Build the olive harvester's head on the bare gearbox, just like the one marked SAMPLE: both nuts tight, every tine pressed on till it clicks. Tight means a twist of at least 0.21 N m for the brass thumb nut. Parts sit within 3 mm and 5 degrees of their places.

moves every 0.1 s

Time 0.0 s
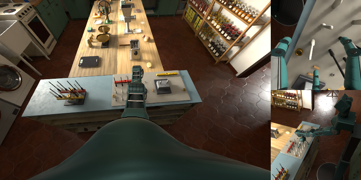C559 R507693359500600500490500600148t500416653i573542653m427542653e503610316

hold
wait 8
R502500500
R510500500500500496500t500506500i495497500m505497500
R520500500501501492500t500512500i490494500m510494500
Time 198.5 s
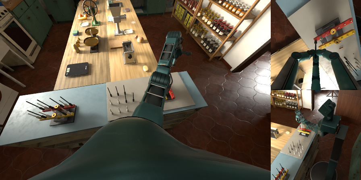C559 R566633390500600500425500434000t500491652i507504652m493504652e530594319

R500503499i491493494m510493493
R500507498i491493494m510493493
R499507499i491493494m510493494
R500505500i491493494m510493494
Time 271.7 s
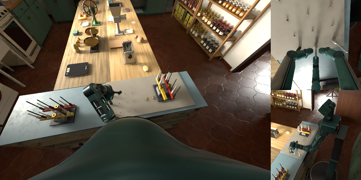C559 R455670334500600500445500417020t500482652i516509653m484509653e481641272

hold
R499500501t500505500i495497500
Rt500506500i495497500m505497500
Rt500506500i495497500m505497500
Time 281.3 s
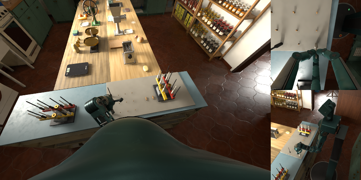C559 R458670315500600500468500405003t500491653i509505653m491505654e491646256

Rt500503498i496498497m505497497
Rt500506496i492495494m509495494
Rt500508494i488493491m512493491
Rt500508495
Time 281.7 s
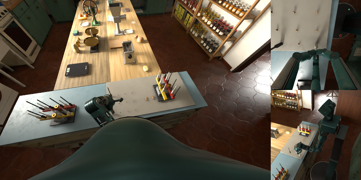C559 R458670315500600500468500405000t500493652i508505652m492504653e491646256

Ri489493493m511494493
R500498499i489494494
R502491500
R506483501500501500500
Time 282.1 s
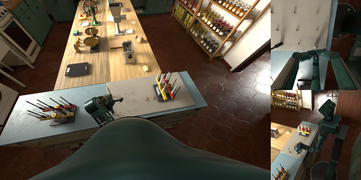C559 R458668315500600500468500405000t500493652i508505652m492504652e490646257

R519481505500502500500
R533483508500504500500
R545485511500506500500
R551486512500507500500
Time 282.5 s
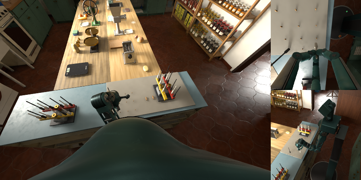C559 R471661318500600500463500407000t500493652i508505652m492504652e492646259

R553487513500508499500
R553488513500509499500
R552489513500510499500
R552489513500510499500
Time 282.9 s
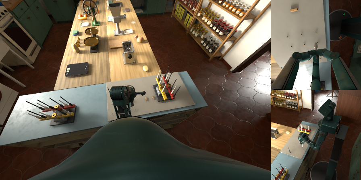C559 R494655323499600500451499413000t500493652i508505652m492504652e496645264

R553489513500510499500
R553489513500511499500
R553489513500511499500
R552488513500510499500
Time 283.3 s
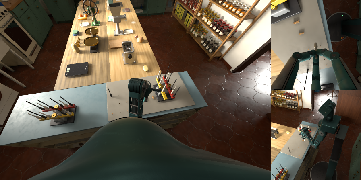C559 R517651329499600499438499422000t500493652i508505652m492504652e503643272

R553488513500510499500
R553489513500509499500
R553489512501509499500
R552488512501508499500
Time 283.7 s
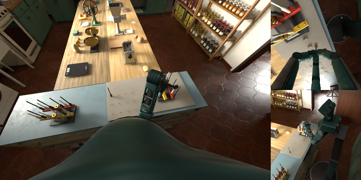C559 R540646334500600499427499431000t500493652i508505652m492504652e513638282

R548489512500507500500
R541491510500505500500
R530496507501503499500t500507497i488494493m512494493
R518501505501502499500
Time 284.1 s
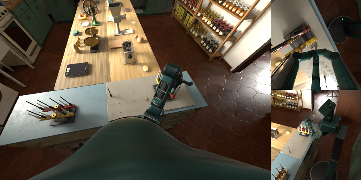C559 R557642339499600500422499437000t500493652i508505652m492504652e523633288

R508503502
Ri488494493m512495493
R499502500i488494493m512495493
Ri488494493m512495493
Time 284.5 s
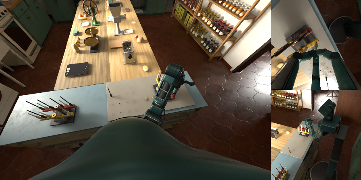C559 R560643339500600500422500438000t500493652i508505652m492504652e524632288

Ri488494493m512495493
Ri488494493m512495493
Ri488494493m512495493
R501503499i488494493m512495493
R502506498i488494493m512495493
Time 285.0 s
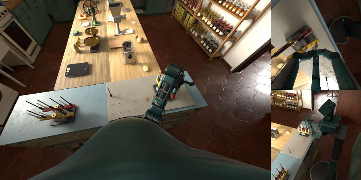C559 R560644339500600500422500438000t500493652i508505652m492504652e524633287

R502506498i488494493m512495493
R501505499i488494493m512495493
R500505500i488494493m512495493
R499506500i488494493m512495493
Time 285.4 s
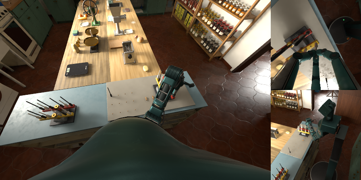C559 R560646339500600500422500438000t500493652i508505652m492504652e523634286

R499506500i488494493m512495493
R500505500i488494493m512495493
R500504500i488494493m512495493
R500503500i488494493m512495493
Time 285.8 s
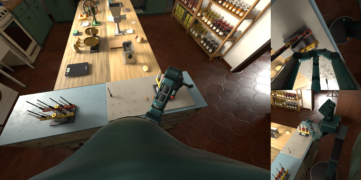C559 R560649339500600500422500438000t500493652i508505652m492504652e523635285

Ri488494493m512495493
Ri488494493m512495493
Ri488495493m512495493
Ri488495494m512495493
Rt500505497i491496495m509496495
R500500500t500502499i497499499m503499499
R500497500t500499500i501500500m499500500
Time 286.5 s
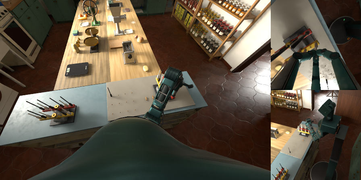C559 R560649339500600500422500438001t500493652i508505652m492505652e523635285

R500488500t500499500i501501500
R499478500t500498500i502501500m499501500
R495467500501499498500t500498499i502501499m498501499
R489461501503498496500t500494500i505503500m495503500
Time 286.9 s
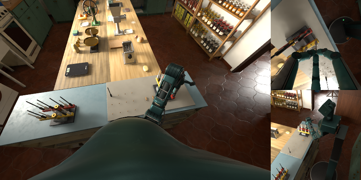C559 R559640339501600501422501437005t500491652i510506652m490506653e524632289

R475462503507498494500t500492500i506503500m494504500
R461467504509497492500
R451478505508497493500t500496500
R446487506507497495500t500498500
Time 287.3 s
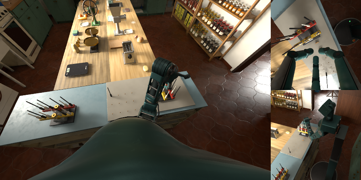C559 R545626341511599513426517435018t500483652i516509652m485509653e516631293

R444494507505497497500
R445497507503496498500
R445500507502496499500
R446501507501497500500
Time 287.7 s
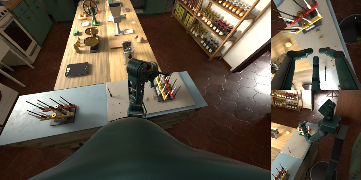C559 R521624344514597520430524433020t500482652i516509652m484509653e501633293

R445501508501497501500
R445500508501496502500
R445500507501496502500
R445500507500496502500
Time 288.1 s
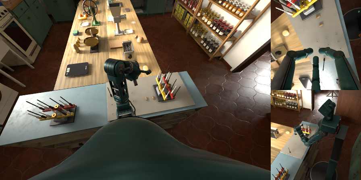C559 R497625347512597522433524430020t500482652i516509652m484509653e487631293

R445500508500496502500
R445502508499496503500
R446506507499496504500
R447510507498497504500
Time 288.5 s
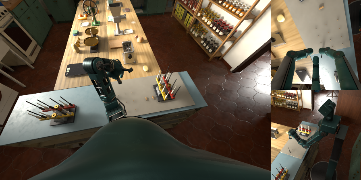C559 R473626350507597521436521426020t500482652i516509652m484509653e475628293

R452519507496498504500
R457529507493499505500
R467540506490501504500
R476547505488504503500
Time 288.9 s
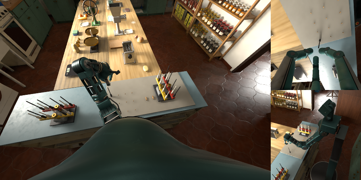C559 R455638353502599511436510424020t500482652i516509652m484509653e470626292

R486548503490504502500
R494544501493503502500
R500535500
R501525500
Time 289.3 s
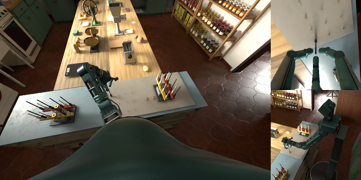C559 R451656353501600500433500426020t500482652i516509652m484509653e471628291

R501514500500500500500
R501506500
hold
hold
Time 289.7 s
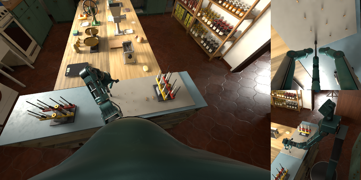C559 R451660353501600500433500426020t500482652i516509652m484509653e472629290

R500500500
hold
Rt500502500i498499500m503498500
R500499500t500504500i496498500m505497500
R500498501500501501500t500504500
Rt500504500i496498500m505497500
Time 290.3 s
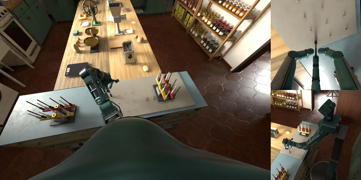C559 R451660354500600500432500427013t500485652i513508652m488507653e472629290

Rt500504500i496498500m505497500
Rt500504500i496498500m505497500
Rt500504500i496497500m505497499
Rt500504500i495497500m505497499
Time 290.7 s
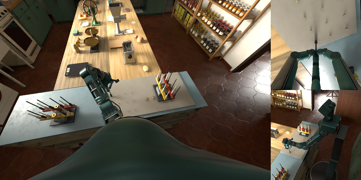C559 R451660354500600500432500427003t500489652i510506653m493504653e472628290

Rt500501500i499499499m502499499
Rt500503498i495497497m505497497
Rt500506496i491495494m509495494
Rt500508495i488493493m512493492
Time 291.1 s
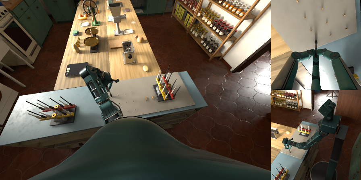C559 R451660354500600500432500427001t500490652i509505653m494503653e472628290

Ri489494493m511494493
hold
R500497500m510494494
R501490500
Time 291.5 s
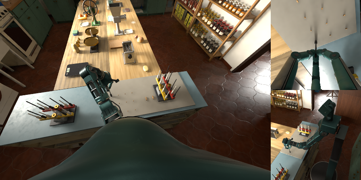C559 R451659354500600500432500427000t500491652i508505652m495503652e472628290

R506484500
R520482499
R534483498500501500500
R544485497
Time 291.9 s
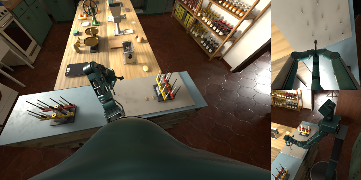C559 R461652353499600500431500427000t500491652i508505652m495503652e475629291

R549487496500502500500
R551489496
R550490496500502499500
R551490497500503499500
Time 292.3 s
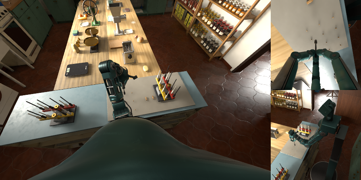C559 R483647352499600501429500429000t500491652i508505652m495503652e485632291

R551490497499503499500
R551490496499502500500
R551489496500502500500
R551489496500503499500
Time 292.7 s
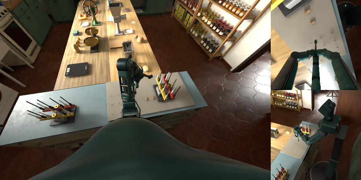C559 R505642350499600500427500432000t500491652i508505652m495503652e495633293

R551490497500503499500
R551490497500503499500
R551490497
R551490497500502500500
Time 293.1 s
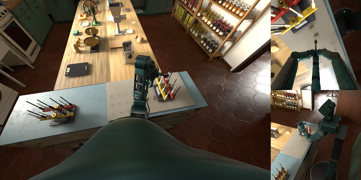C559 R527638348500600500424500435000t500491652i508505652m495503652e506631295

R551489496500503500500
R550489496
R548490497500502499500i490493494m509494494
R544491497t500508496i490493494m509494494
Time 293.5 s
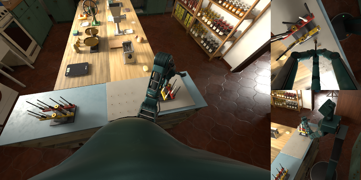C559 R548633347500600500422500438000t500491652i508505652m495503652e519627297

R537493497i491493494m509494494
R526498498i490493494m509494494
R514502499500501500500i490493494m509494494
R505503500i490493493m509494494
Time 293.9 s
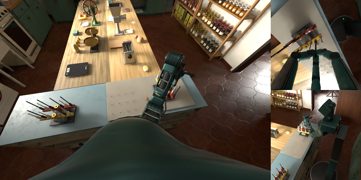C559 R558633346499600500421499438000t500491652i508505652m495503652e526625297

R501503500i490493493m509494494
Ri490493493m509494494
Ri491493494m509494494
Ri491493494m509494494
Ri491493494m509494494
R499501500i491492494m509494494
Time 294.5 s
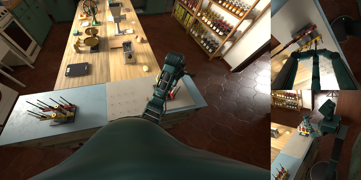C559 R558634346500600500421500438000t500491652i508505652m495503652e526626297

R499504500i491492494m508494495
R499507500i491492494m508494495
R499506501i491492494m508494495
R499504501i491492494m509493494
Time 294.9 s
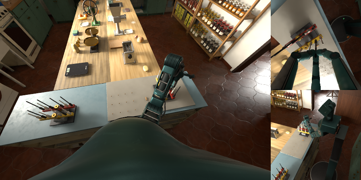C559 R558636346500600500421500438000t500491652i508505652m495503652e525627296

R500505500i491492494m509493494
R500506500i491492494m509493494
R500506500i491492494m508493494
R500505500i491492494m508493494
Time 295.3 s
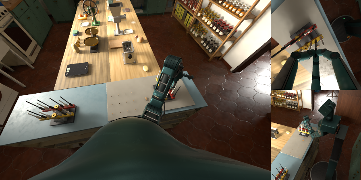C559 R558638346500600500421500438000t500491652i508505652m495503652e524628294

R500504500i491492494m508493495
R500503500i491492494m508493495
Ri491492494m508493495
Ri491492494m508493495
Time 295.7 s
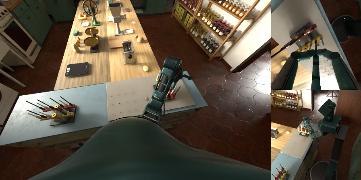C559 R558639347500600500421500438000t500491651i508505652m495503652e524628294

R500502500i491492494m508493494
Ri491492494m508493495
Rt500505498i494495497m505496497
R500500500t500501499i499499499m501499499
R500496500t500499500i501500500m499500500
R500489500t500499500i501501500m499501500
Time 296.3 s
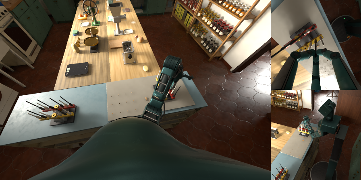C559 R558638346500600500421500438003t500489652i509505652m493504652e524628294

R500480500501500499500t500498500i501501500m498501500
R499470498504499496500t500498500i502501500m498501500
R498469497506499495500t500493500i506503500m492505500
R498482497t500495500i505503500
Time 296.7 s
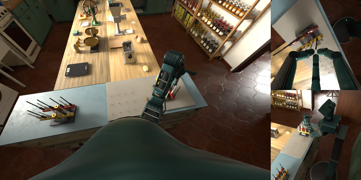C559 R558626346505600506422508438011t500485652i513507652m489506652e525625298

R499495499501500499500t500496500
Ri502501500
Rt500499500
hold
R500499500t500498500i501501500m499501500
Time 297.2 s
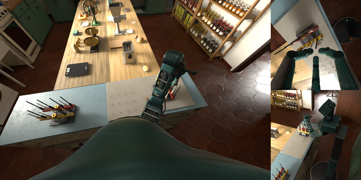C559 R558626346505600506422508438019t500482652i515509652m485509652e525625298

R497490495503499496500t500493500i506504500m494504500
R493479488508499491500t500488500i511506500m489506500
R490478485509499491500t500484500i515508500m485509500
R491484485506499494500t500482500i516509500m484509500
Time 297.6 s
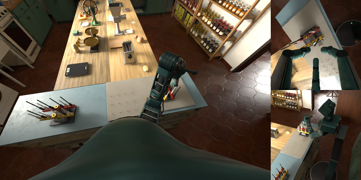C559 R555620342515598515424521438040t500471652i524514652m476514652e523627297

R495491491503499497500t500482500i517510500m483510500
Rt500486500m487507500
Ri508505500
hold
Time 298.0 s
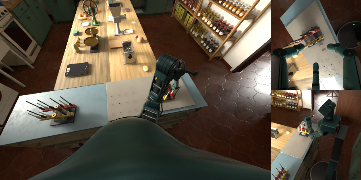C559 R554617340517597518425525438077t500453652i540523652m460523653e522627296

hold
hold
hold
hold
